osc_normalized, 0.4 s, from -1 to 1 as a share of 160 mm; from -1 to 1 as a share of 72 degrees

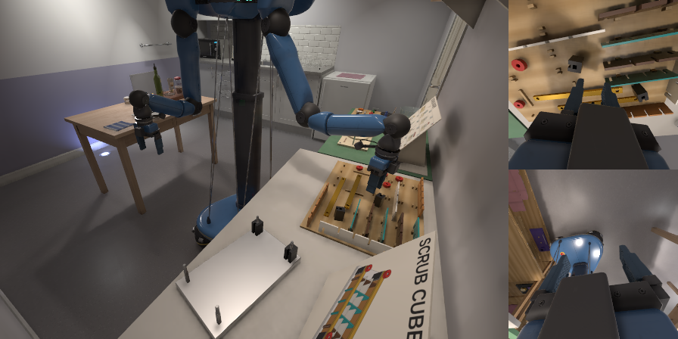R 396 -237 915, 0 0 -100, 0 -100 0, 94. L 291 689 921, 0 -1 -100, 89 -45 0, 35. Base. Camera 1072 574 1400, -78 -34 -53, -41 91 1

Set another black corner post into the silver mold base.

[0.000, 0.000, 0.000, 0.000, 0.000, 0.000, -1.00, -0.172, 0.188, -0.137, 0.001, 0.001, -0.004, 0.25, 0.000, 0.000, 0.000]
